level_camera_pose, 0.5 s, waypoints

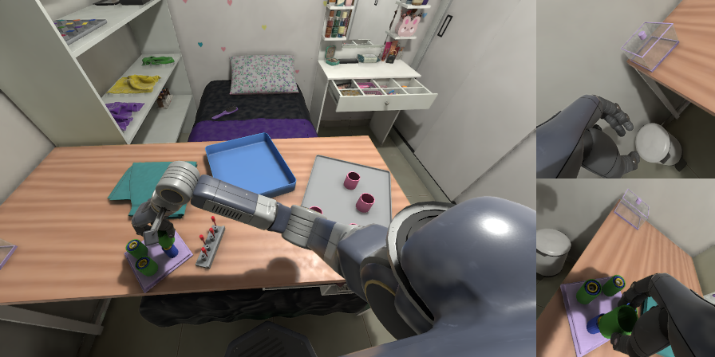R -289 527 262, 1 100 -1, -100 1 9, 33, tips 14 22 124, 24 70 125, 6 70 125, -10 43 56, -22 42 51. L -579 499 -19, 0 100 0, 98 0 -19, 29, tips 14 -25 124, 24 -69 125, 6 -69 125, -10 -40 66, -21 -39 60. Base. Head -26 49. Camera 665, 0 75 66, 100 0 0
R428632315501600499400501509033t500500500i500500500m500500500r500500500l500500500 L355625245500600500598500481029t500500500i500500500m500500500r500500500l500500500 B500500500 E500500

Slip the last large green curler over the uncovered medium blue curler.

R425635315500600500400500507019t501508498i499496499m500496499
